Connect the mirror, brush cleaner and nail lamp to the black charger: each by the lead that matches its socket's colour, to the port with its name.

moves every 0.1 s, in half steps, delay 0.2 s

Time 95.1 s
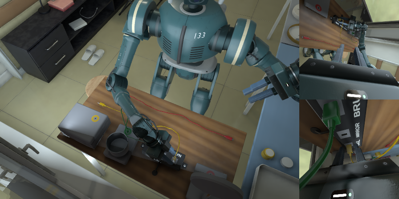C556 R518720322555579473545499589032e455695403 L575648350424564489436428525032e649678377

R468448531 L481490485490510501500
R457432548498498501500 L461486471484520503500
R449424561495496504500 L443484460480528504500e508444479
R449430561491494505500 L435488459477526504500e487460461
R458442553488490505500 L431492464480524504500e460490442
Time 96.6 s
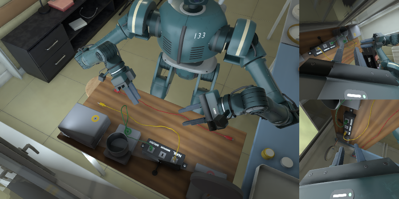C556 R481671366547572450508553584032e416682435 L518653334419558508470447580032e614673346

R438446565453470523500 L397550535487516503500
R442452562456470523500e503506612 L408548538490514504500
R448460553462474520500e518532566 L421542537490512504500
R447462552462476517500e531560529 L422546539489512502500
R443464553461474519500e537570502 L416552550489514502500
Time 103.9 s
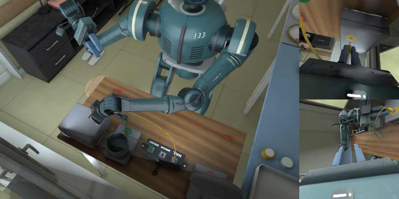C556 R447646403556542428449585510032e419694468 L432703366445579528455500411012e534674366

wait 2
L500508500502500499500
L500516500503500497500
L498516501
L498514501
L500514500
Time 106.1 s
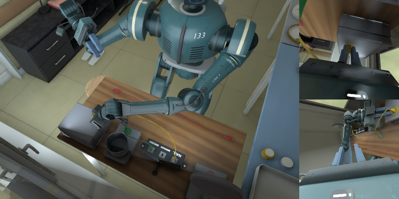C556 R447646403556542428449585510032e419694468 L432710366446579529454501411012e534677368

hold
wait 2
L500498500500500500516
L500500500
L500504500
hold
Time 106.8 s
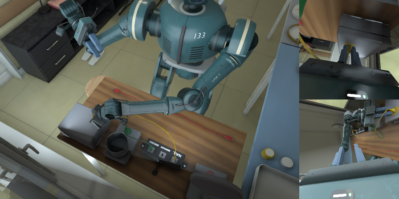C556 R447646403556542428449585510032e419694468 L432710366446579529454501411017e534676368

hold
hold
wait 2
L506490498
L513476497
L523456501
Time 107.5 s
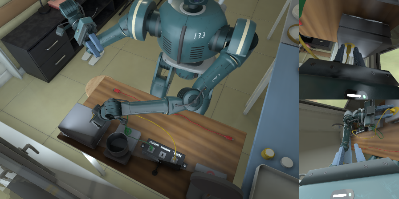C556 R447646403556542429449585510032e419694468 L432710366446579529454501411028e533676368

L532442512498502501500
L535428531488514508500
L535422546474526515511
L528432553462538523500
L521450551457546527500
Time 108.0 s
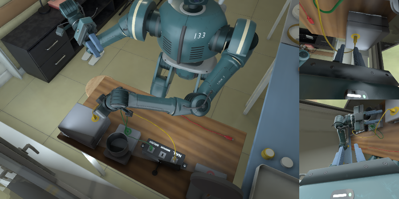C556 R447646403556542429449585510032e419694468 L440694370444579527449493415028e540676362

L515462548454548530500
L511470543453548531500
L509478540453548531500
L509482540451550532500
L506486540450550531500
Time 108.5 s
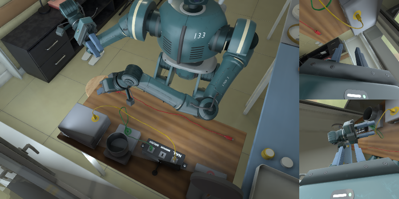C556 R447646403556542429449585510032e419694468 L445682383434572520428446456039e546676356

L505490539451548529500
L505496539453548531500
L506500537453548531500
L506502537451550529500
L505506536451548529500
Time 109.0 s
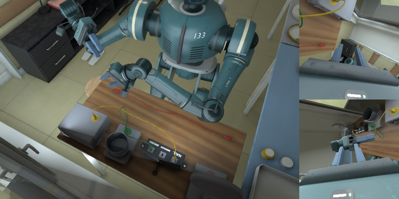C556 R447646403556542429449585510032e419694468 L447680394423560522444420522039e551676353

L503512537451550532500
L505516536451550532500
L503520534453548531500
L503526534453548531500
L503534534450548531500
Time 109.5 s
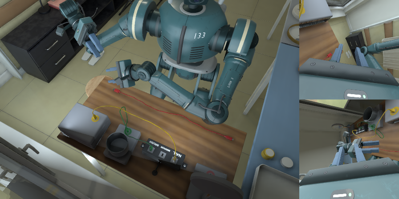C556 R447646403556542429449585510032e419694468 L448682404420550534490434574039e554676351

L504540531451548529500
L502552533451548529500
L504566531454546530500
L504580529462538526500e490502506
L501586523471530518500e488512511
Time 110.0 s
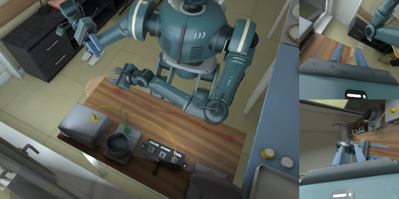C556 R447646403556542428449585510032e419694468 L449694414425546548543478588039e554673350

L502576514482518510500e493524514
L501564507e498528513
L500544503
L500526500
L500512500
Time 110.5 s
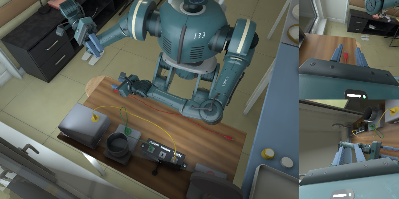C556 R447646403556542429449585510032e419694468 L449715418429547553560500580039e552678353

hold
hold
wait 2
L497510503498490501488
L494524505498480501500
L494536505500476500500
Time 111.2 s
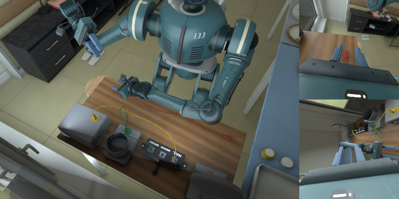C556 R447646403556542428449585510032e419694468 L449717418429547553560500580039e553680354

L496544501500480500500
L497542500500488500500
L498536501
L500524500
L500514500
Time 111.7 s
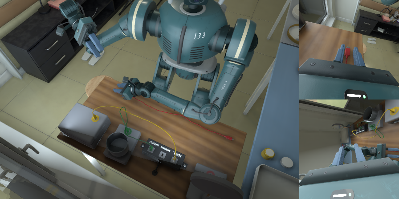C556 R447646403556542429449585510032e419694468 L448727419421547540545500589027e557696362

L500506500
hold
L500500500500500500473
hold
hold
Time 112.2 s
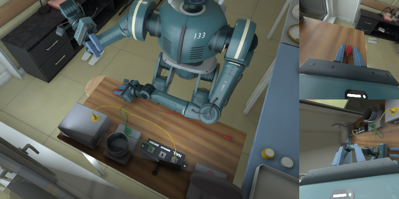C556 R447646403556542428449585510032e419694468 L448730419421547540545500589027e557697363

hold
hold
hold
L502488499
L506470495e504486486
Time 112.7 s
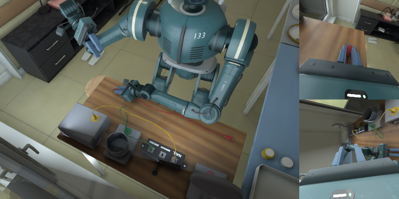C556 R447646403556542429449585510032e419694468 L448730419421547540545500589016e557698363

L516446488e509474474
L526426478499500498500e515460463
L536414463494500490500
L549412449490500480500
L556418437486500469500
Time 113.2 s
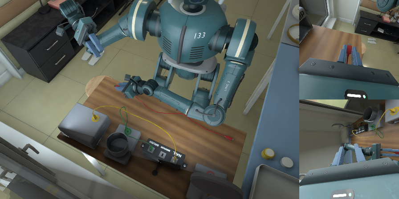C556 R447646403556542428449585510032e419694468 L452717415422549539545500589016e559692358

L560430429483502462500
L560440423479502455500
L562448416476500452500
L564456409474500449500
L564464406475500447500
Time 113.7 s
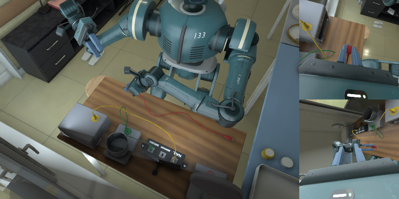C556 R447646403556542428449585510032e419694468 L468696396443577528545501589016e563664344

L564470403474500446500
L566478399474500446500
L565486395474500446500
L562494392474500446500
L559506392474500446500
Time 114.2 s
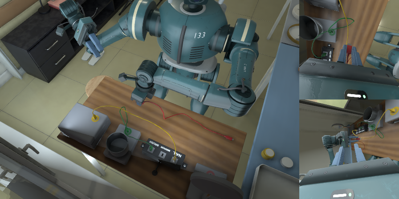C556 R447646403556542428449585510032e419694468 L486688370487599506545501589016e564641343

L556518392476500449500e473468518
L552536393477500456500e472476517
L545552399480500462500
L535568419486502475500
L522580440491502487500
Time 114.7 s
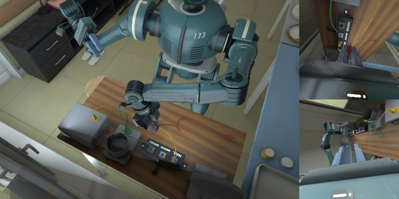C556 R447646403556542428449585510032e419694468 L501693340533593484545500590016e558632347

L512576463
L504564480499500498500
L501544492
L500526497
hold
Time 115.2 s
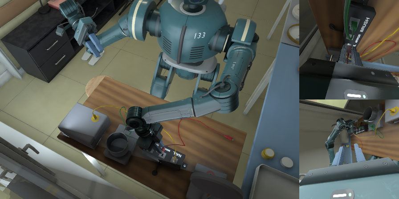C556 R447646403556542428449585510032e419694468 L506712328542588479545500589016e554642346

L500504500
hold
hold
hold
L500506500
L498512501
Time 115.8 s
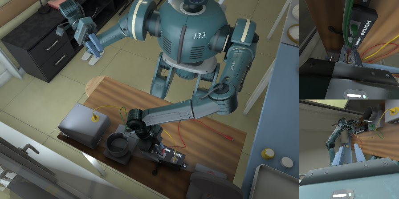C556 R447646403556542429449585510032e419694468 L506714328542588479545500589016e554644346

L498516501
L500516500500498500500
L500514500
L498512501
L498512501
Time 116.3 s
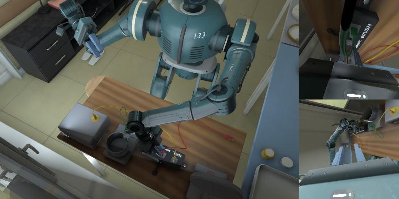C556 R447646403556542429449585510032e419694468 L506718328542588479544500590016e553646347

L500514500
L500516500
L500520500
L500524500
L500528500
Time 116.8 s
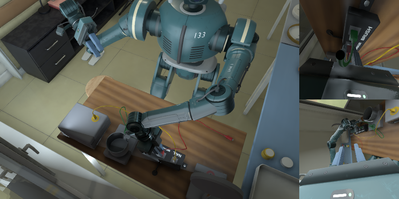C556 R447646403556542428449585510032e419694468 L506719328543588479544500590016e552647347

L500532500
L500534500
hold
hold
L500518500
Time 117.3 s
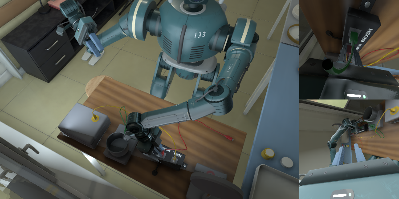C556 R447646403556542428449585510032e419694468 L505721328544587478544501590016e551648348

L500508500
L500502500
L500496500
hold
hold
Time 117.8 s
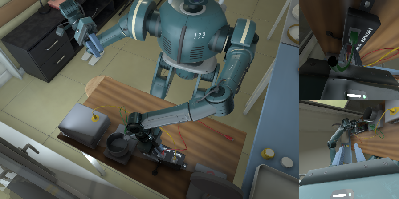C556 R447646403556542429449585510032e419694468 L506721328543588479544500590016e552648347

R500500500
hold
hold
L500498500500500500516
L500500500
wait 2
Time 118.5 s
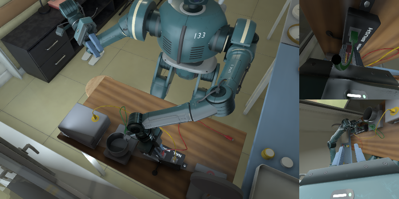C556 R447646403556542428449585510032e419694468 L506720328542588479544500590024e553648347

hold
hold
L500502500
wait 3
L498488504
R499500498 L497472508
R499498490495496504500 L502450514
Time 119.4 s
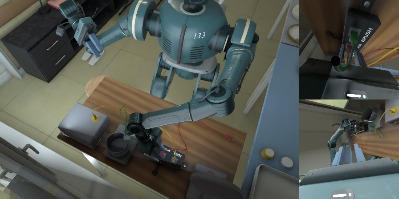C556 R447646403556542429449585510032e419694468 L506721328542588479544500590032e553648347

R500498476492492509500 L514434522
R503500449486484515500 L538420531502496509500
R507502427482478519500 L560412538505492517500
R519508406482476522500 L574412539505490527500
R531518396480476523500e491486436 L580418536508486536500
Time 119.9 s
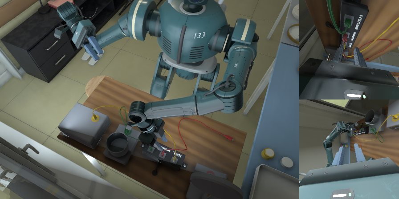C556 R447646397558542430443582501032e418692465 L509706333539590480544501590032e560638344

R544526395482480519500e505500424 L583424534509482543500e663466500
R553532397485482516500e513506422 L583426531510482547500
R563536405486486515500e522512425 L582428529510482550500
R570538409488488513500e530516425 L582432526511480552500
R576542417488488513500 L584432522511478555500
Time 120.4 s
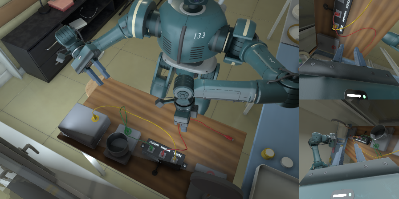C556 R456651369565543437431568475032e417689448 L531683343507599488530509595032e601627343

R584544426488488511500 L584432520511478555500
R589546435489488509500 L583432515509480556500
R593546439491490511500 L583432512511480557500
R598548448491490511500 L580436509511480555500
R601550457491490508500 L573442505508482549500
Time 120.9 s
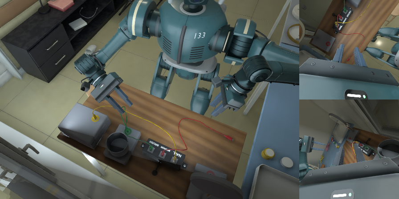C556 R477663347567544440428557460032e426694430 L554664349458590493505510599032e647638366

R604550464491490508500e558526463 L562452501506486537500
R607550473491490511500e560526466 L550464499505490527500
R609552481491490511500 L534476499503494516500
R609552487491490508500 L521486500501498507500
R608550496491488508500 L509494498
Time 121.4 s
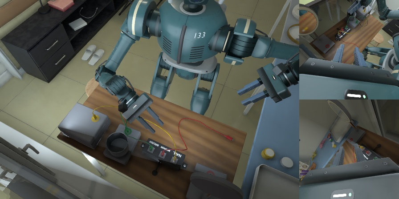C556 R505677335569545443427545448032e440700418 L573650351426567490488501599032e663653395

R610550504491488511500 L502498499
R610548510489488512500 L500500500
R608548517489488512500
R606550524489486512500
R605548528489484512500
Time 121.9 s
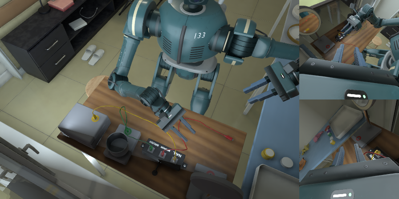C556 R536691334570547447430533437032e456705412 L575648350424564490487500599032e664654398

R604548534486484515500
R601548539485484516500
R592548541486482515500
R581546538486482515500
R562540531488484513500
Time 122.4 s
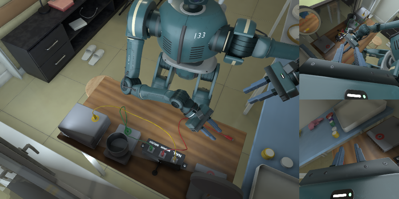C556 R565705342571551451437515424032e471708410 L575648350424564490487500599032e664654397

R547534526491488511500
R529526517495492507500
R515518508497496503500
R505508503
hold
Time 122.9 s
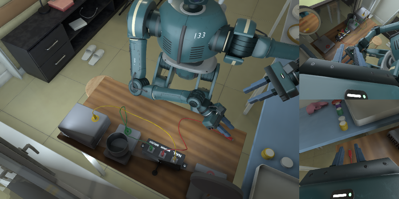C556 R581715350571555455446501416032e480709409 L575648350424564490487500599032e664654397

hold
hold
hold
R504514499500500500491
R507528499
R508538501500502500500
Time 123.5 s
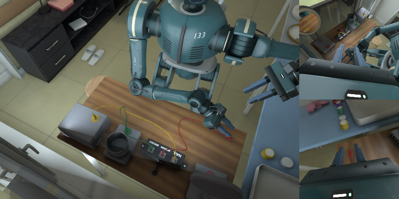C556 R582716350571554455447500415031e480709410 L575648350424564490487500599032e664654398

R507546502
R507542502
R503534500
R500522500
R498514501
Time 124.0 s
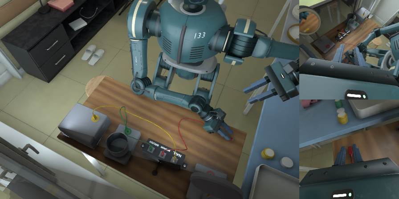C556 R584727350571554455446500416023e482712413 L575648350424564490487500599032e664654398

R500506500
hold
hold
R500498500500500500477
hold
R500500500
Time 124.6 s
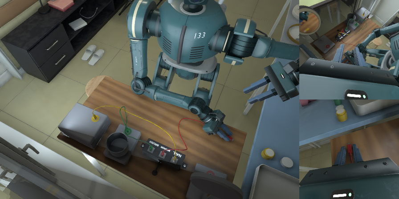C556 R584730350571554455446500416023e482712414 L575648350424564490487500599032e664654398

hold
hold
hold
R498488501
R494472500
R488448495506506498500
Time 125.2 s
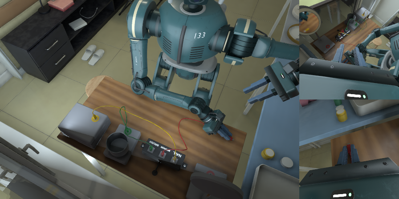C556 R584730350571554455446500416012e482712414 L575648350424564490487500599032e664654398

R481432490515516492500
R478438482528532486500
R478456474541546480500e519494491
R478470472547552477500e502478472
R478478472547552477500e491468460
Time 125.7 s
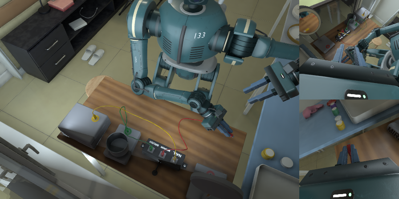C556 R580716348568556452436513424012e483712413 L575648350424564490487500599032e664654398

R478484472545554476500e489462457
R479488470547554475500e489458457
R481492472548552476500e489454457
R479492473548552476500e489450457
R479494470548554476500e487446458
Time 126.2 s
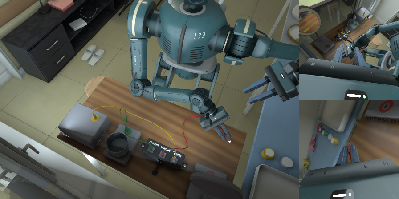C556 R574710340556564448419554478012e482703403 L575648350424564490487500599032e664654397

R479496470547554477500e490446464
R478496469547554475500e495452470
R478496469547554475500e505470482
R478498469547554475500e508476485
R479500468545552476500e511478488
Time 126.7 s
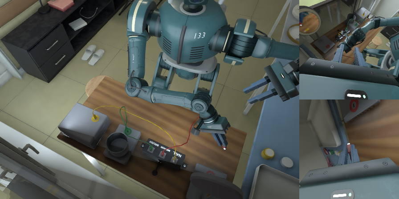C556 R568709332547575453439566545012e479689392 L575648350424564490487501599032e664654397

R480500465547552477500
R478504466548552476500e519482491
R477506462545554476500e511476488
R474504459544552477500
R476508457542548479500
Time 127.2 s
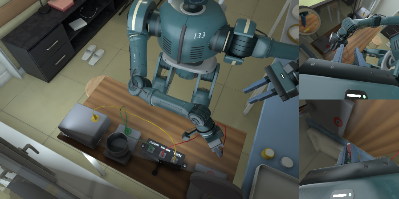C556 R562709323545583467489542590012e483683389 L575648350424564490487500599032e664654397

R477512459538544480500
R478518460528532486500
R480522462516520491500e515466490
R488522474507510496500e505468490
R490518485502504499500e499482493
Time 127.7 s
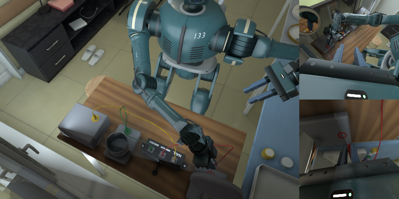C556 R556712312550584478534504594012e489677387 L575648350424564490487500599032e664654397

Re496492495
R499502498
hold
R500500500
hold
